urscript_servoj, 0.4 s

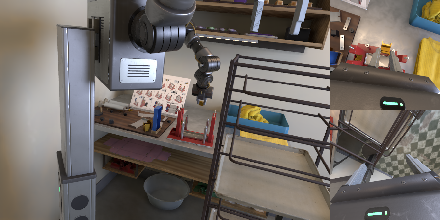R joints 8 139 21 125 -76 55 138, 300 -415 1450, 0 0 -100, 0 -100 0, 110. L joints 95 4 -130 88 -77 -21 47, 597 214 1046, 40 45 -80, 75 -67 -1, 26. Torso joints 928. Base. Camera -226 -862 1423, 46 83 -32, 89 -45 10
servoj([0.1473, 2.4329, 0.3620, 2.1869, -1.3298, 0.9681, 2.4161]) # right
rq_move(0) # right
servoj([1.6513, 0.0643, -2.2617, 1.5425, -1.3467, -0.3619, 0.8162]) # left
rq_move(194) # left
set_torso([0.928])
set_base([0.000, 0.000, 0.0000])

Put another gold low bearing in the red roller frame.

servoj([0.1486, 2.4395, 0.3630, 2.1811, -1.3311, 0.9753, 2.4114]) # right
servoj([1.6352, -0.1442, -2.2894, 1.2472, -1.3107, -0.2136, 0.7190]) # left
rq_move(254) # left
set_torso([0.925])
set_base([0.000, 0.000, -0.0001])
